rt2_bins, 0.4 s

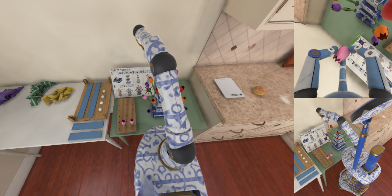R 651 38 394, 10 -42 -90, -7 90 -43, 31, tips 0 -23 146, 21 13 146, -20 10 146. Base. Camera 12 146 866, 57 -4 -82, -7 -100 0

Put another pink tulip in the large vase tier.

0 123 86 75 133 150 135 226 128 130 127 126 127 127 130 127 126 128 128 128
